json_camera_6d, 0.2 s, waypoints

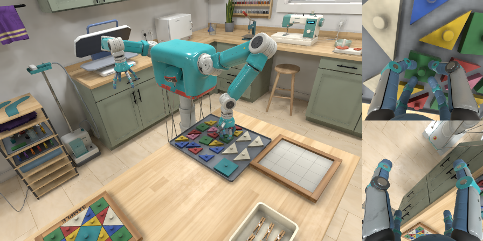R -318 -219 1216, 10 82 56, 68 36 -64, 126, tips 0 -73 123, 72 0 123, 0 72 123, -72 0 123. L 247 82 1153, 9 82 56, -96 22 -17, 31, tips 0 22 123, 23 0 123, 0 -22 123, -23 0 123. Base. Camera 766, -10 -82 -56
{"right": {"position": [-0.318, -0.219, 1.216], "rotation": [0.728, -0.443, 0.523, 0.679, 0.356, -0.642], "gripper": 0.126, "thumb": [0.000, -0.073, 0.123], "index": [0.072, 0.000, 0.123], "middle": [0.000, 0.072, 0.123], "ring": [-0.072, 0.000, 0.123]}, "left": {"position": [0.247, 0.082, 1.153], "rotation": [0.268, 0.522, -0.810, -0.959, 0.225, -0.173], "gripper": 0.031, "thumb": [0.000, 0.022, 0.123], "index": [0.023, 0.000, 0.123], "middle": [0.000, -0.022, 0.123], "ring": [-0.023, 0.000, 0.123]}, "base": [0.000, 0.000, 0.000]}

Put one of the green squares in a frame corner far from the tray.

{"right": {"position": [-0.318, -0.219, 1.216], "rotation": [0.728, -0.442, 0.524, 0.679, 0.356, -0.642], "gripper": 0.126, "thumb": [0.000, -0.073, 0.123], "index": [0.072, 0.000, 0.123], "middle": [0.000, 0.072, 0.123], "ring": [-0.072, 0.000, 0.123]}, "left": {"position": [0.247, 0.083, 1.154], "rotation": [0.263, 0.522, -0.812, -0.960, 0.223, -0.167], "gripper": 0.031, "thumb": [0.000, 0.021, 0.123], "index": [0.022, 0.000, 0.123], "middle": [0.000, -0.023, 0.123], "ring": [-0.022, 0.000, 0.123]}, "base": [0.000, 0.000, -0.001]}
